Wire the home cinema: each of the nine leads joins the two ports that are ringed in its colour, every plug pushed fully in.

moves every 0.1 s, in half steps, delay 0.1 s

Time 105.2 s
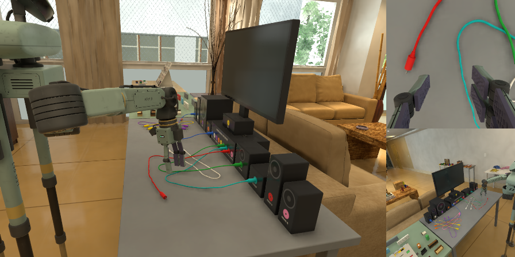C518 R482600443515598490555500583057e424531371

R461500454497518500500e448516471
R473502468497512500500
R487500485
R497500495500502500500
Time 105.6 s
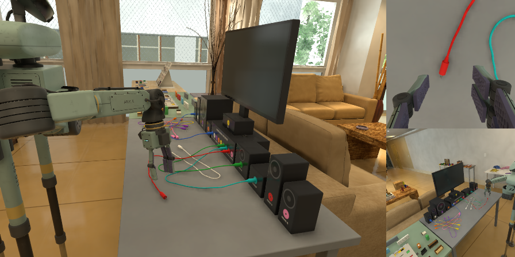C518 R475600434515598487565500576057e415533367

hold
hold
R502510499500508500493
R502524499500518500475
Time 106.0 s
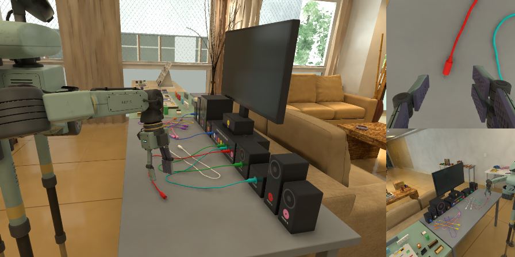C518 R474600433515598487566500575057e415533366

R502538499500528500500
R503548498500534500475
R503552498500526500500
R502552499500516500500e519514503
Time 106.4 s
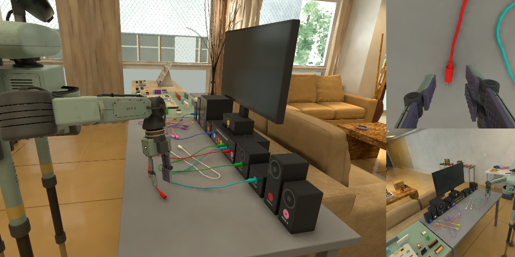C518 R475609433512598484580500560031e420536367

R500540500500508500500
R500526500500502500474
R498514501
hold
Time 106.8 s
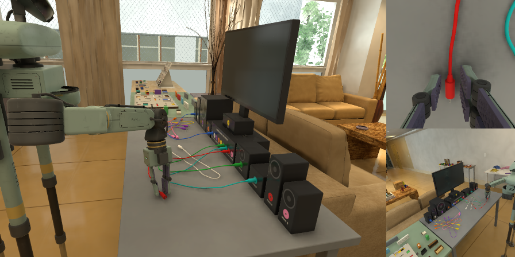C518 R475617433511598484583500556020e422538368

hold
hold
hold
hold
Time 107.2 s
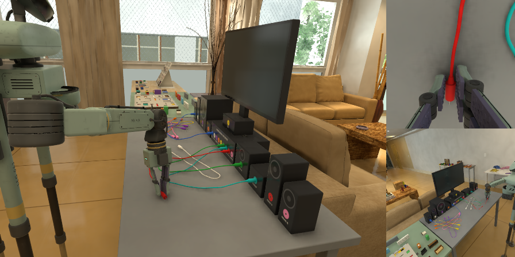C518 R475617433511598484583499556013e422538367

hold
R499484498
R500462497
R517436493500492500500
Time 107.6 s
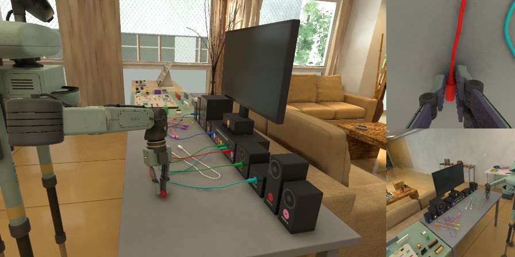C518 R475615433511598484583500556013e421538368

R538424488500480500500e489472505
R573446478500460500500e500490503
R603474469500444500500e516514501
R614492464499438498500
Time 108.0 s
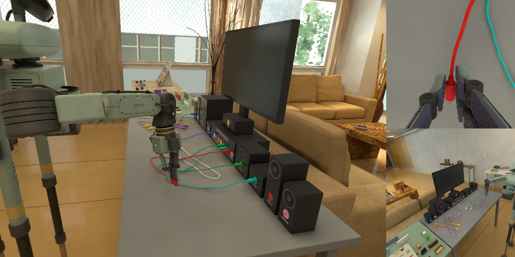C518 R489602428514598488565500576013e421535368

R620496462499434498500
R618500463499434498500e541534510
R620500462499434498500e544532513
R617500465499436496500e551532520
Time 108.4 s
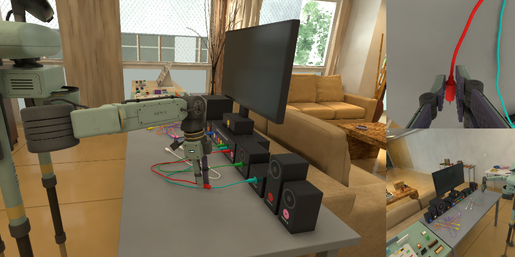C518 R512601421518598495527500596013e427541369

R615500466499436496500e554532525
R610506469499442498500e560530534
R602512475499452498500e562528540
R585524489498468497500e555522540
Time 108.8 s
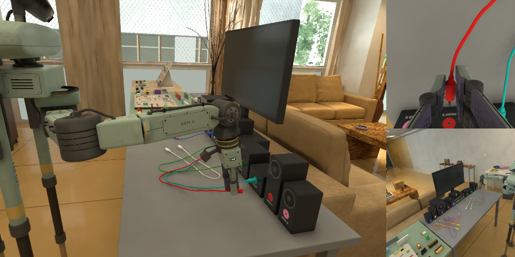C518 R536602414518598504483499599013e439547375

R564532501498486497500
R547526508
R536516509
R519506506
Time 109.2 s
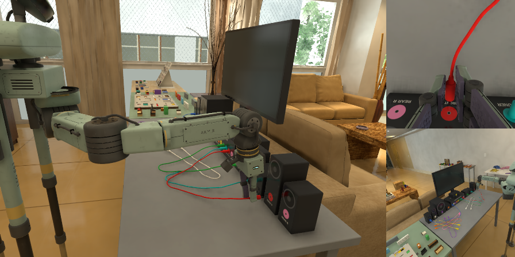C518 R549607414519598505473500596013e450552383

hold
R500502500
hold
hold
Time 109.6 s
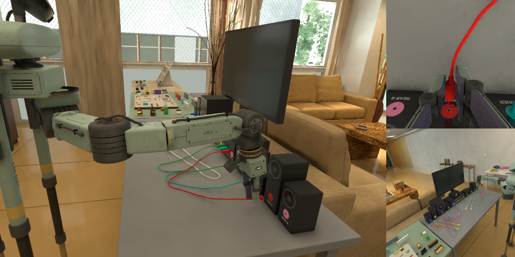C518 R550608415519598505474500596013e452553385

hold
R508500501
R515500504
R516500506
R515498504500502500500
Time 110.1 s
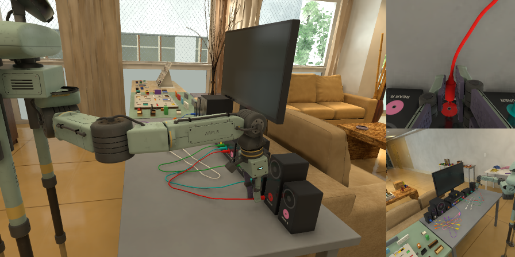C518 R552608415519598505473500596013e453553386

R514498502
R515500504
R518500505
R521500505
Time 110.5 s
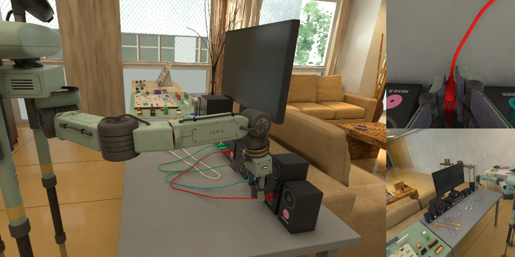C518 R555607416519598505474500597013e456553389

R523500506
R527500508
hold
R516502506
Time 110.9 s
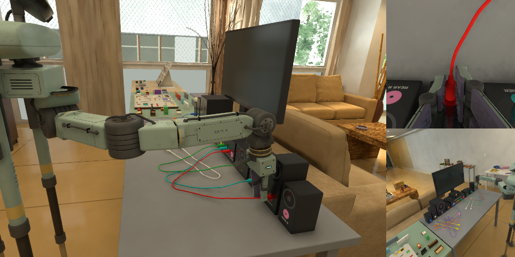C518 R558607416517598505474500597013e460554394

hold
hold
R508500504
R501500502501500494513e488496486
Re490496490
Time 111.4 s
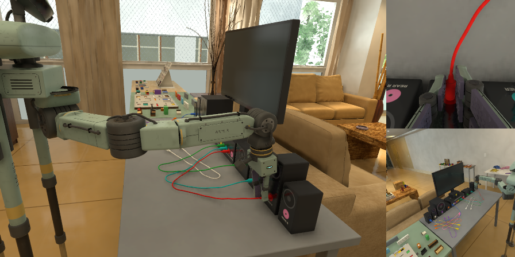C518 R558608416518598505474500597013e459553393

R500500500
hold
R497498500
R494484499
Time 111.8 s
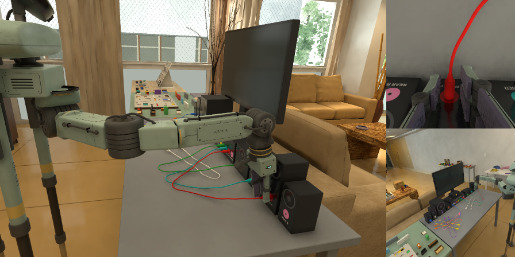C518 R558607416519598505474500597026e458553392

R489468498
R474456494
R460452491e469470470
R458462488e465472468
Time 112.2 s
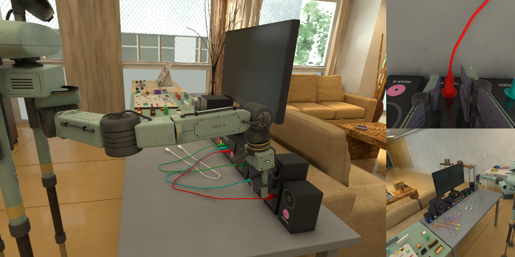C518 R554600416519598505474500597026e454549388

R467480491
R482492495
hold
hold
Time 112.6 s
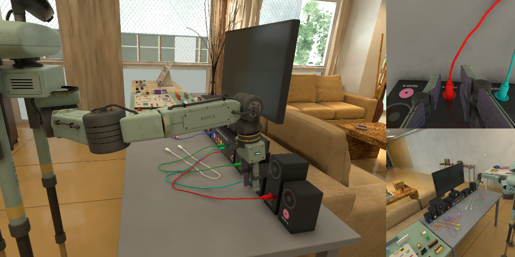C518 R548596414519598505474500597026e450547384

hold
hold
B500503500
B500508500
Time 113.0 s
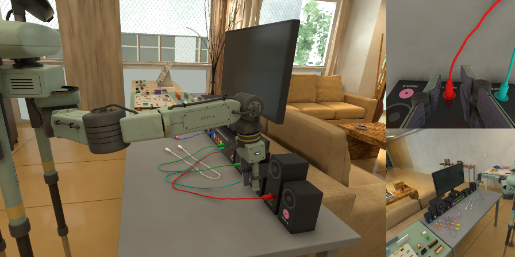C518 R548596414519598505474500597026e450547385

B500513500
B500517500
B500520500
B500524500
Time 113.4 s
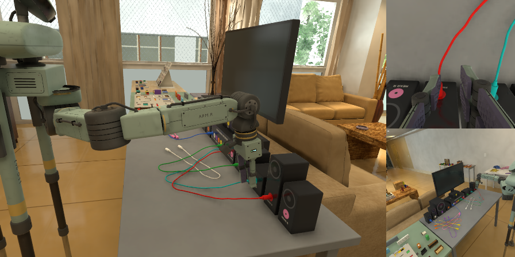C518 R546596421519598505474500597026e449547391

B500528500
B500531500
B500533500
B500537500
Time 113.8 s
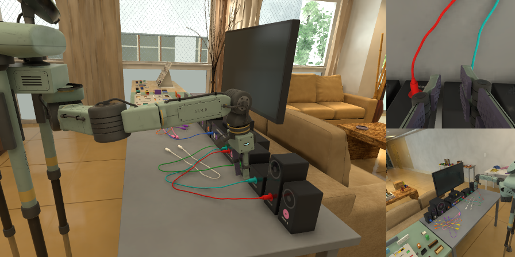C518 R543596434519598505474500597026e446547404

B500539500
B500540500
B500542500
B500543500
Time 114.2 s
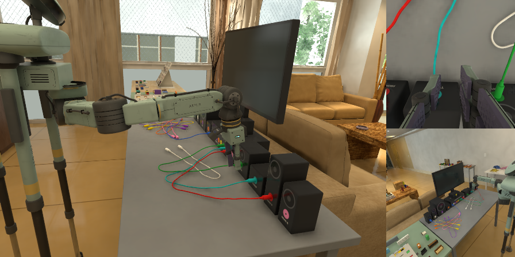C518 R539596451519598505474500597026e442547421

B500543500
B500544500
B500544500
B500543500
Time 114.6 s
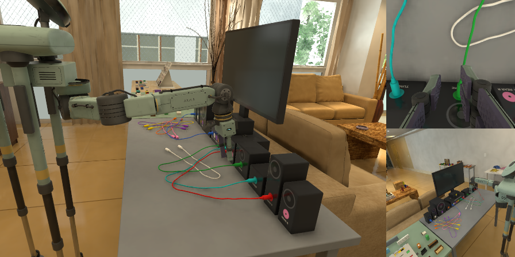C518 R535596467519598505474500597026e438547435

B500542500
B500541500
B500539500
B500537500
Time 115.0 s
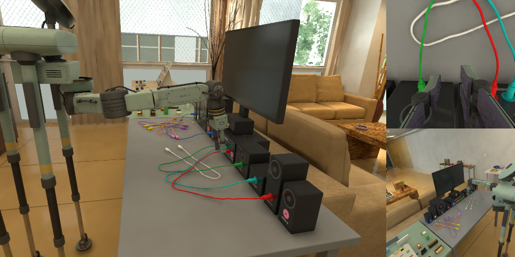C518 R530596487519598505474500597026e433547457

B500534500
B500531500
B500528500
B500525500
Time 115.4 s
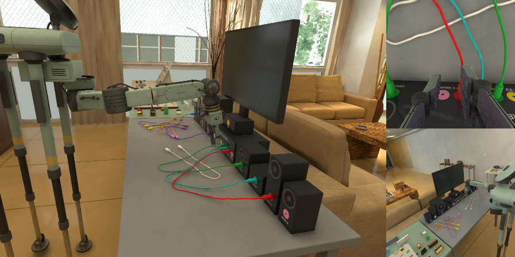C518 R527596501519598505474500597026e430547471

B500521500
B499518500
B499513500
B500509500
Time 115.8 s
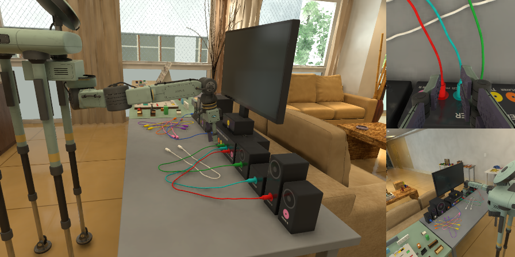C518 R525596508519598505474500597026e428547477

B501505500
hold
hold
hold
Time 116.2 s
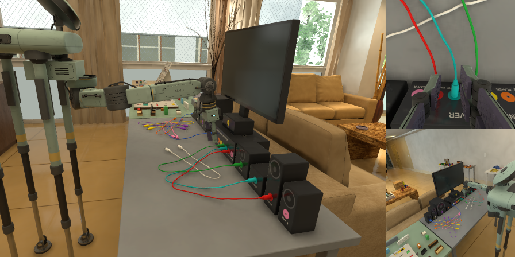C518 R525596509519598505474500597026e428547480

R495500518500498500500
R491502540500496503500
R485502569500494503500
R481504591498492504500e517492520
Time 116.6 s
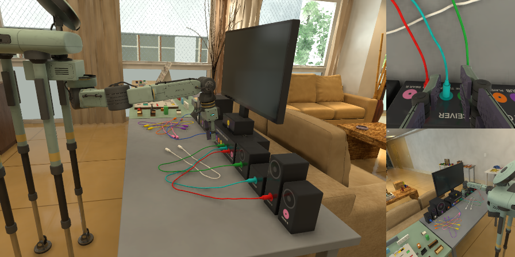C518 R524596515518598505472500596026e428547480

R475504608499492506500e526488530
R473504619499490506500e531490537
R474504620499490506500e535496544
R472504624499490506500e538494551
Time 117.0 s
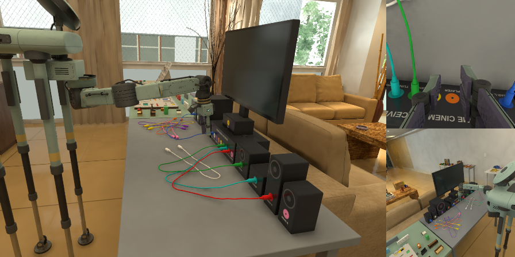C518 R518597543514599505465500594026e435545489

R471504623499490506500e539496556
R473502622499488506500e538496561
R472504624499488506500e538494568
R473504622496490505500
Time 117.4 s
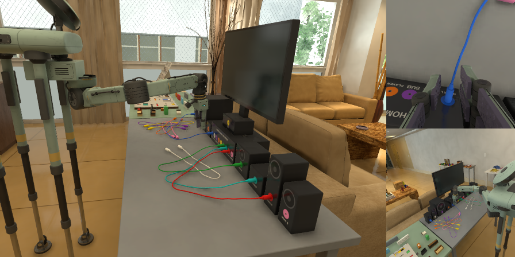C518 R513598566510599505458500591026e442544498

R474502620496490505500
R474504620499490506500e532502585
R474506623499490506500e528502588
R474504623498490504500e523500596
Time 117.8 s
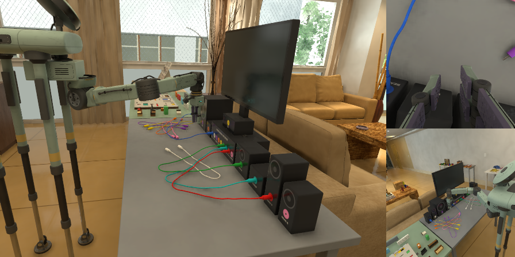C518 R506599597505600503451500587026e451544521

R473504622498490504500e517504598
R471504623498488504500e513506606
R473508619498488504500e506508606
R476514612500490503500e500510605
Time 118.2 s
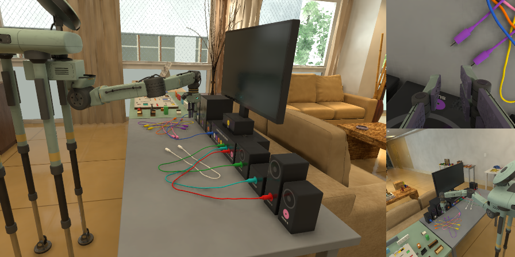C518 R501600620501600501444500583026e454544538

R480524600498492501500e494518592
R482532586500492500500e493520581
R486530561500494500500
R492522537502496499500
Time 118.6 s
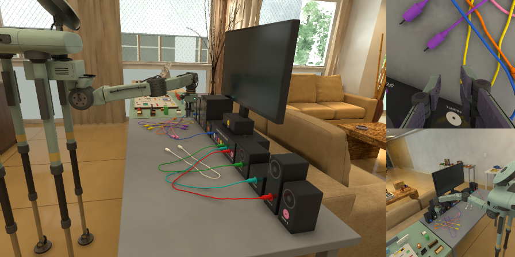C518 R496606642500600499439500579026e453549563

R498512518502498499500
hold
R500500500
hold
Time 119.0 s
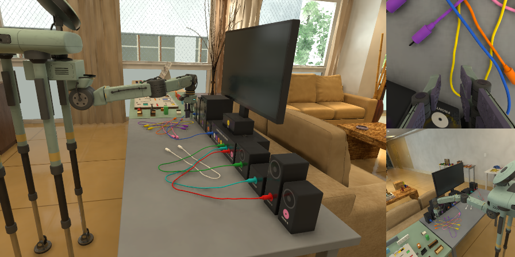C518 R496608644500600500438500579026e453550565

hold
R500504500500504500500
R498508501500510500500
R498516501500518500500
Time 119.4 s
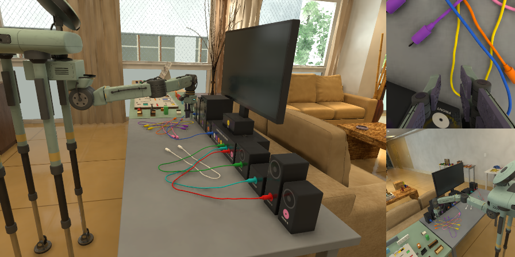C518 R496608644500600500441500581026e453550565

R498524501500524500500
R498534501500520500500
R500538503500516500500
R501532502
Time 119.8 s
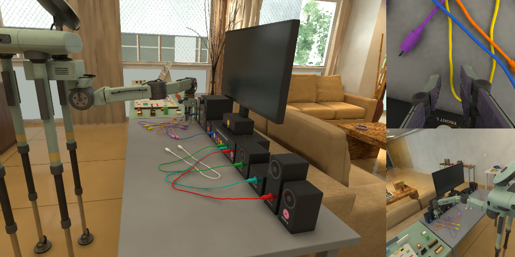C518 R496614644500600500453500588026e453553565

R500524500e500504500
R499512498
hold
R500502500500500500474
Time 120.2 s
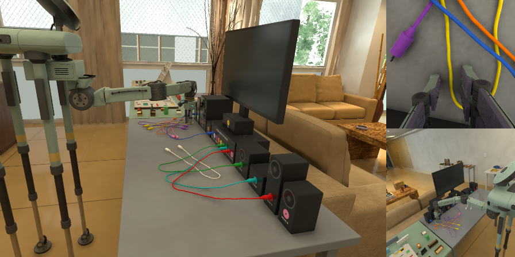C518 R496618644500600500455500589026e453554565

R500504500
hold
hold
hold
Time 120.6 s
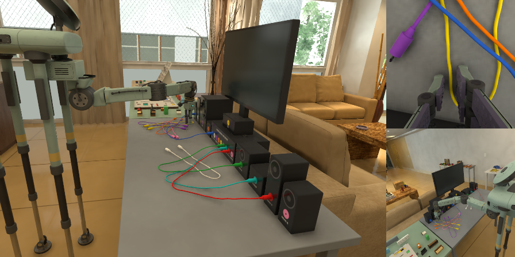C518 R496618644500600500455500589007e453555565

hold
hold
hold
hold
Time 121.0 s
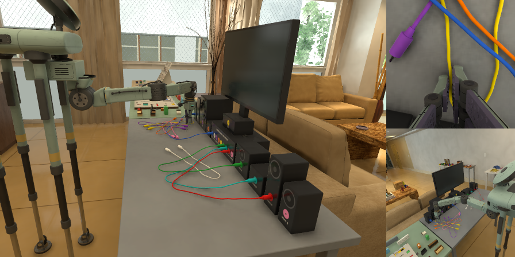C518 R496618644500600500455500589004e453555565

hold
R497482500500500497500
R493458497503500493500
R489428495506502491500
R487410492506502488500e500448461
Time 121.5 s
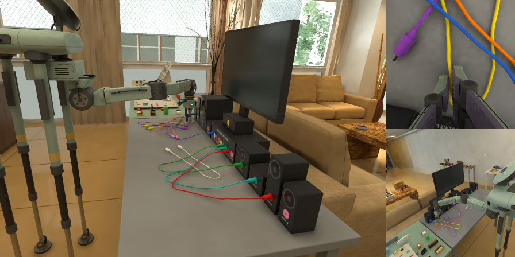C518 R495614644503600501455500589004e453552562

R483396493506500488500e495440462
R483392493506500488500e491438467
R483392493505500487500e487440468
R481392491507500485500e487442475
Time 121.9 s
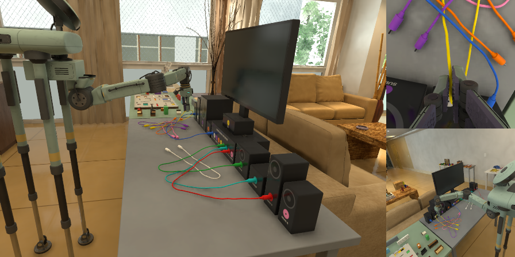C518 R491590642514599507456500590004e452537553

R480390492507502485500e483442475
R483390493508502487500e486456480
R483390493508500487500e490470485
R484392491505500487500e488470489
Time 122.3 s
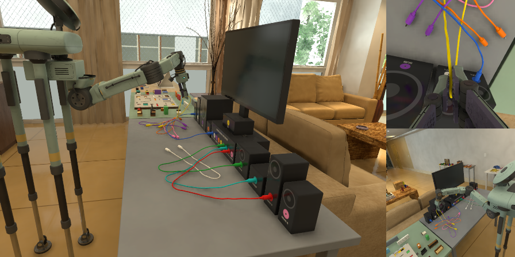C518 R487568641523597512456500590004e449528549

R483390493507500485500e489474495
R481388494507502485500
R483392493507502485500
R483390493506500484500e481462504
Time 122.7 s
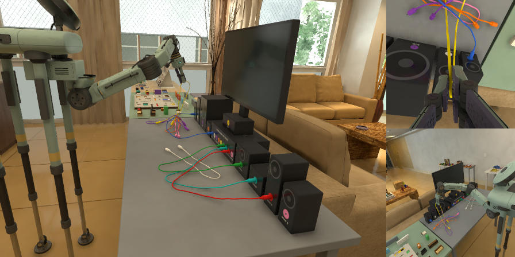C518 R483541639535592517457500590004e446519547

R481390491506500484500e482468510
R481390491507502485500e477462509
R481390484507502485500e471456496
R479396471507502485500e479466491
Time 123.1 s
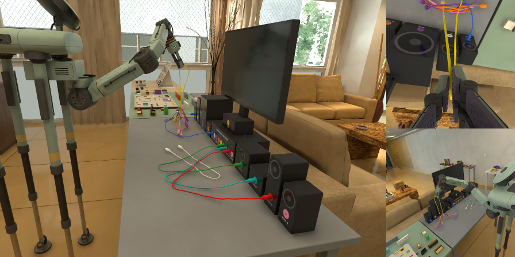C518 R480521637544588521457500590004e442514548

R480424441505502489500e494490467
R484452414503504493500e498500438
R488482396500504497500e500508417
R486498390500504500500e494508404
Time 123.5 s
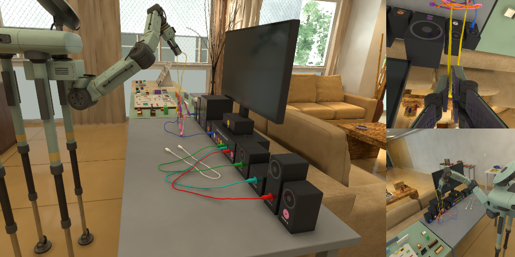C518 R475503622552582524459500591004e440510535

R488506389498506501500e489510400
R487508387e488518406
R488508389500504503500e486524414
R489508386498506501500e473518406
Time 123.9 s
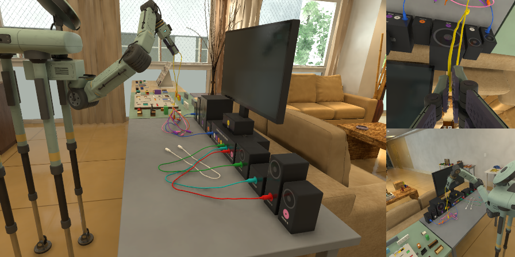C518 R472503601553582522461500592004e438512520

R488506389e456506402
R487506387498504501500e439502399
R487506384500506503500e438510404
R488504389e435510414
